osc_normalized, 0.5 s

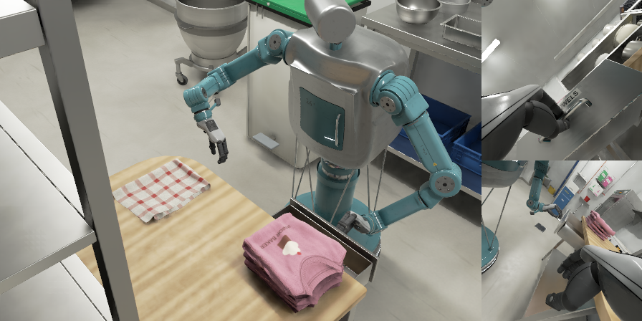R 463 -200 772, 1 5 -100, 17 98 5, 45, tips 15 17 125, 21 77 126, 4 77 126. L 401 292 706, 99 0 -16, -16 0 -99, 0, tips 14 -44 123, 17 -51 124, 4 -48 123. Base. Camera 1335 881 1848, -53 -58 -62, -74 67 0

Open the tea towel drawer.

[0.000, 0.000, 0.000, 0.000, 0.000, 0.000, 0.07, 0.000, 0.000, 0.000, 0.000, 0.000, 0.000, 0.000, 0.000, 0.000, -0.080, -0.001, 0.000, 0.000, 0.000, 0.000, 1.00, 0.000, 0.000, 0.000, 0.000, 0.000, 0.000, 0.000, 0.000, 0.000, 0.000, 0.000, 0.000]
